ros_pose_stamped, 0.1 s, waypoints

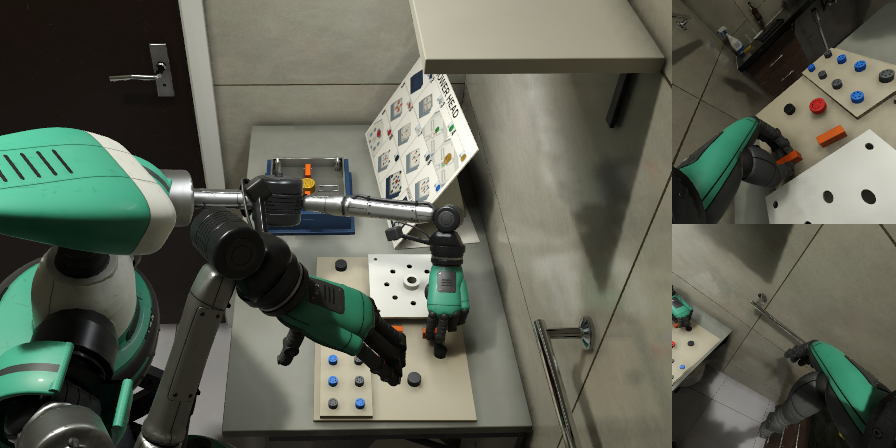R 439 -272 485, 0 0 -100, 100 0 0, 96, tips 15 -12 123, 21 106 124, 4 106 125, -13 107 122, -28 104 102. L 630 124 31, -1 -2 -100, 4 100 -2, 7, tips 15 -37 124, 23 -59 126, 7 -59 125, -10 -40 62, -21 -40 56. Base. Camera 427 -762 1154, 1 72 -69, 100 -1 1
right_pose: {position: {x: 0.4390, y: -0.2717, z: 0.4846}, orientation: {x: -0.707, y: -0.708, z: 0.001, w: 0.002}}
right_gripper: {position: 0.0960}
right_thumb: {thumb_x: 0.0149, thumb_y: -0.0120, thumb_z: 0.1231}
right_index: {index_x: 0.0211, index_y: 0.1056, index_z: 0.1242}
right_middle: {middle_x: 0.0039, middle_y: 0.1063, middle_z: 0.1253}
right_ring: {ring_x: -0.0125, ring_y: 0.1067, ring_z: 0.1216}
right_little: {little_x: -0.0282, little_y: 0.1044, little_z: 0.1022}
left_pose: {position: {x: 0.6304, y: 0.1244, z: 0.0307}, orientation: {x: -0.022, y: -1.000, z: 0.010, w: 0.004}}
left_gripper: {position: 0.0072}
left_thumb: {thumb_x: 0.0147, thumb_y: -0.0367, thumb_z: 0.1240}
left_index: {index_x: 0.0234, index_y: -0.0588, index_z: 0.1257}
left_middle: {middle_x: 0.0065, middle_y: -0.0590, middle_z: 0.1249}
left_ring: {ring_x: -0.0096, ring_y: -0.0402, ring_z: 0.0623}
left_little: {little_x: -0.0208, little_y: -0.0397, little_z: 0.0560}
base: {forward: 0.0000, left: 0.0000, turn_left: 0.000}

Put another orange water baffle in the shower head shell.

right_pose: {position: {x: 0.4388, y: -0.2719, z: 0.4846}, orientation: {x: -0.707, y: -0.707, z: 0.000, w: 0.001}}
left_pose: {position: {x: 0.6308, y: 0.1246, z: 0.0323}, orientation: {x: -0.024, y: -1.000, z: 0.009, w: 0.004}}
left_gripper: {position: 0.0000}
left_thumb: {thumb_x: 0.0160, thumb_y: -0.0501, thumb_z: 0.1192}
left_index: {index_x: 0.0224, index_y: -0.0518, index_z: 0.1225}
left_middle: {middle_x: 0.0063, middle_y: -0.0537, middle_z: 0.1226}
left_ring: {ring_x: -0.0096, ring_y: -0.0402, ring_z: 0.0582}
left_little: {little_x: -0.0206, little_y: -0.0398, little_z: 0.0531}
base: {forward: 0.0001, left: 0.0002, turn_left: 0.000}
